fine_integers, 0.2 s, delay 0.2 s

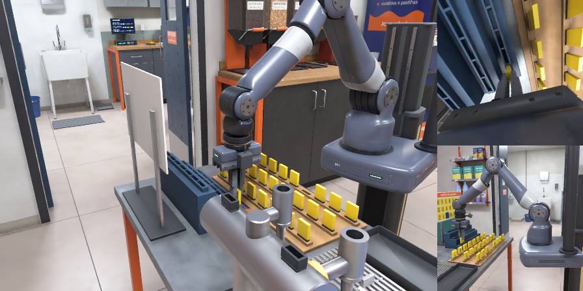R 557 -104 875, 0 -1 -100, -96 26 -1, 7. Base. Camera 1112 414 1281, -65 -68 -35, -72 69 -1
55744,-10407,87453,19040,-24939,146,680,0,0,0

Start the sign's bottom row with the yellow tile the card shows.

55805,-10421,87126,19046,-24935,149,1980,9,-12,-4
